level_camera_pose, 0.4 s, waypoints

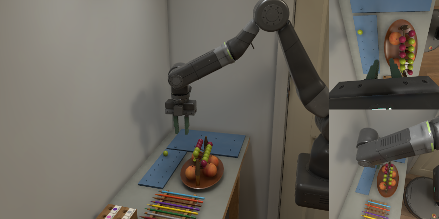R 40 533 1229, 0 100 0, 96 0 -29, 27. Camera 703, -2 34 94, 100 5 0
R510633557500600500596500471027

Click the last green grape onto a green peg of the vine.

R498639577500600500595500468034
